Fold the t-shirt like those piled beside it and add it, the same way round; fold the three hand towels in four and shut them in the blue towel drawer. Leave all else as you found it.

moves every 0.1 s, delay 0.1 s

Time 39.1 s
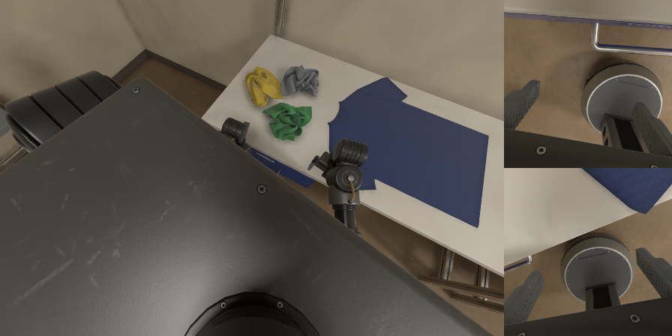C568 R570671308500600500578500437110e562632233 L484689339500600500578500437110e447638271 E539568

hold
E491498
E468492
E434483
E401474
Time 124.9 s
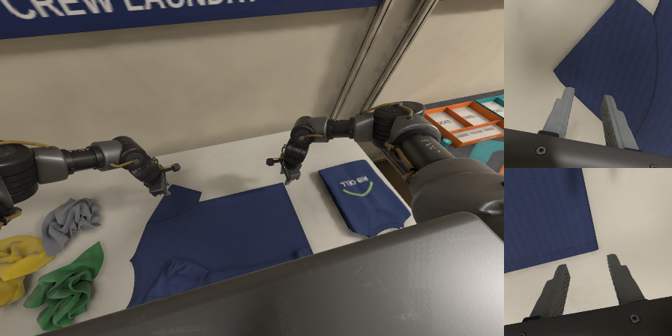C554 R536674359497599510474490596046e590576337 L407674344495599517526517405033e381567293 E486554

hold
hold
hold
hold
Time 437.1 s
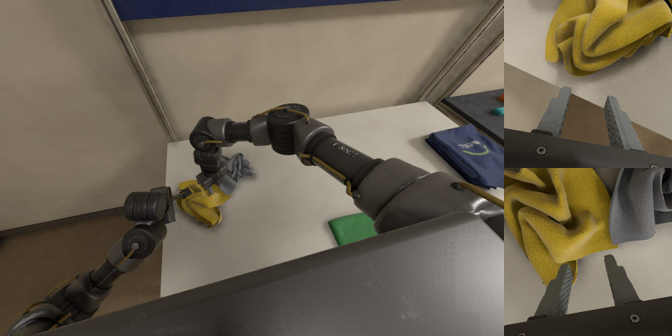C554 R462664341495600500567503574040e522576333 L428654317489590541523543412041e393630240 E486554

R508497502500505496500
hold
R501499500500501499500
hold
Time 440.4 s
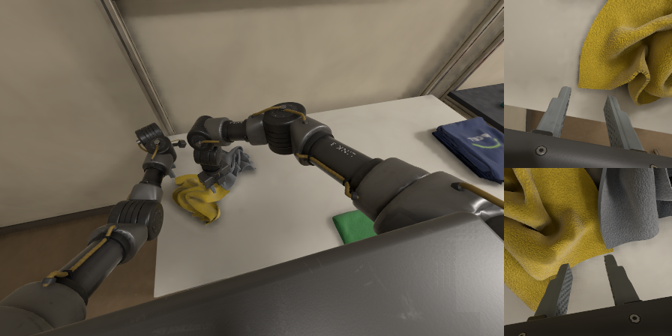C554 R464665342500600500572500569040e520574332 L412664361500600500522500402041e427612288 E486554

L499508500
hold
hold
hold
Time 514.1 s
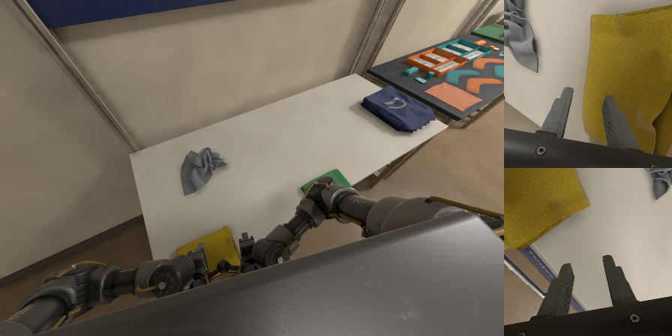C554 R493672292484572567483431570036e555622310 L456672283484572568517570430036e394627252 E486554

B506500436
B506500445
B505500458
B503500471
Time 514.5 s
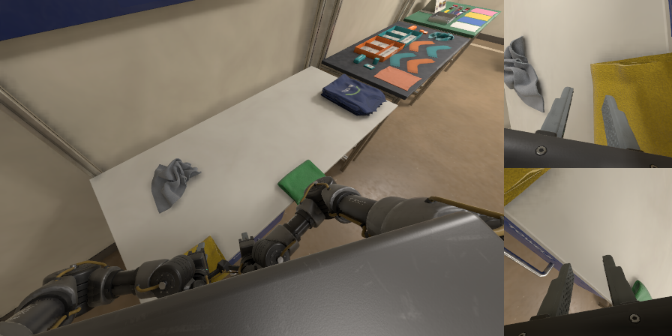C554 R493672292484572567484431570036e555622310 L456672283484572568517569430036e394627251 E486554

L499500500 B501500487
L499500499 B500500497
B500500499
B500500497
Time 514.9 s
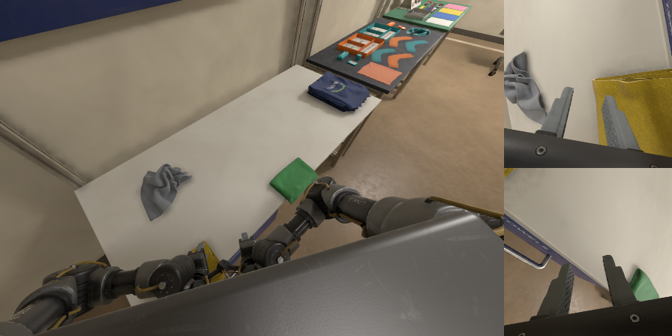C554 R493672292484572567484431570036e555622310 L456672283484572568517569430036e394627251 E486554

B501500495
R500500501 B501500493
B501500492
B501500490
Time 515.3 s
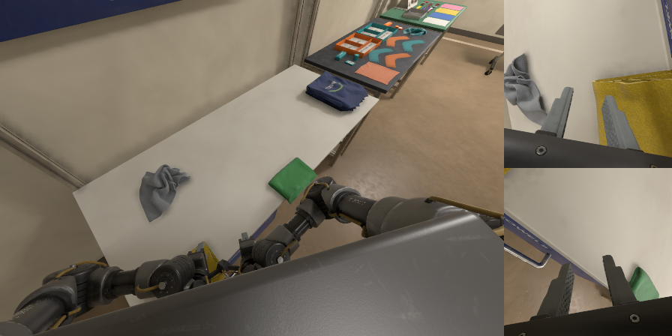C554 R493672292484572567483431570036e555622310 L456672283484572568517570430036e394627251 E486554

B501500489
B501500488
B501500487
B502500485
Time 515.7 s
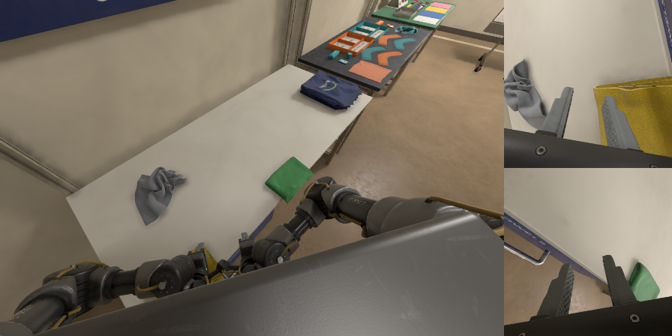C554 R493672292484572567483431570036e555622310 L456672283484572568517570430036e394627252 E486554

B502500484
B502500484
B501500483
B501500482
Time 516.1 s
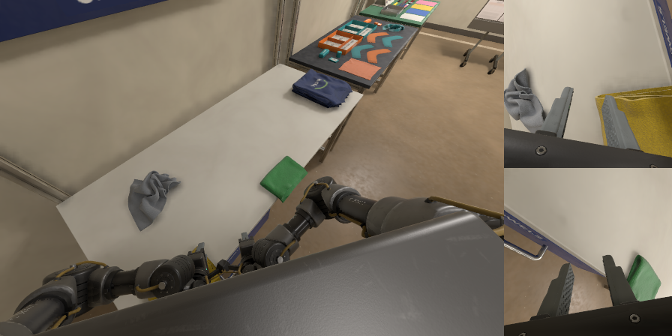C554 R493672292484572567483431570036e555622310 L456672283484572568517569430036e394627251 E486554

B502500482
B502500482
B502500482
B502500482
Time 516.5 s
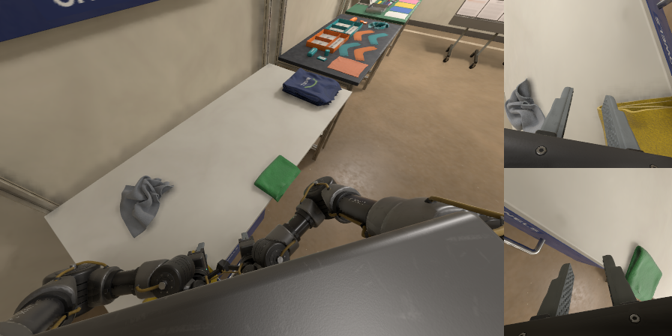C554 R493672292484572567483431570036e555622310 L456672283484572568517570430036e394627252 E486554

B502500482
B502500482
B502500482
B502500483
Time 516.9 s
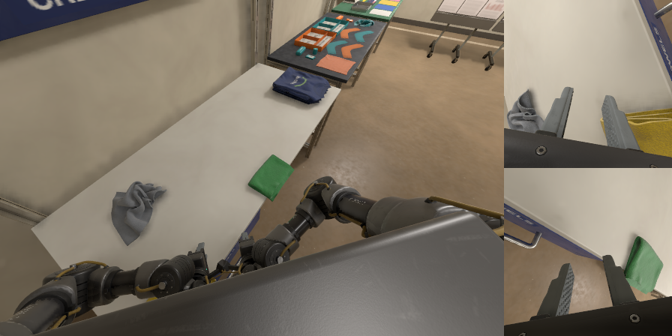C554 R493672292484572567483431570036e555622310 L456672283484572568517570430036e394627252 E486554

B501500484
B501500485
B502500486
B502500486
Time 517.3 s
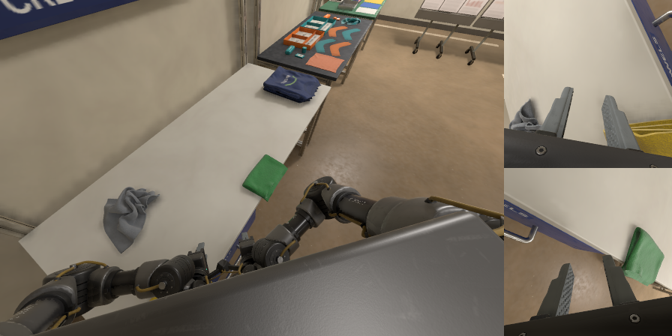C554 R493672292484572567483431570036e555622310 L456672283484572568517569430036e394627251 E486554

B501500487
B501500489
B501500491
B501500491
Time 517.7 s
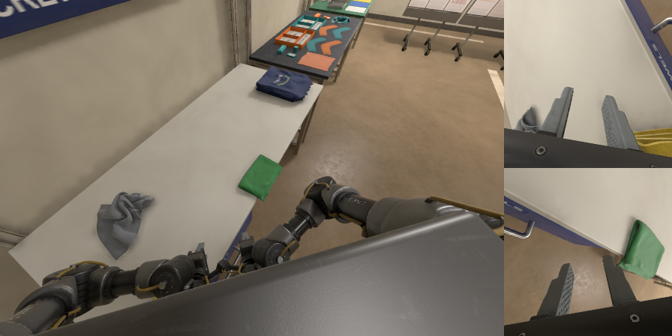C554 R493672292484572567483431570036e555622310 L456672283484572568517569430036e394627251 E486554

B501500493
B501500495
B500500496
hold
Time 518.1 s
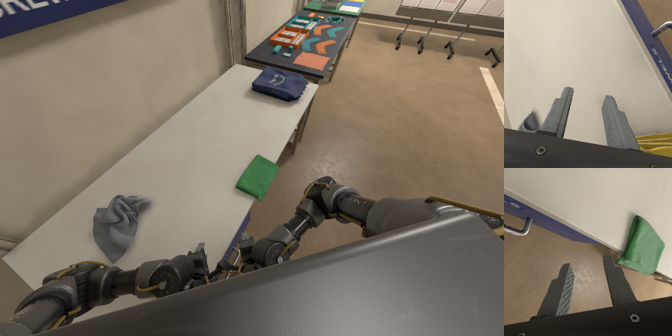C554 R493672292484572567483431570036e555622310 L456672283484572568517570430036e394627251 E486554

hold
hold
hold
hold
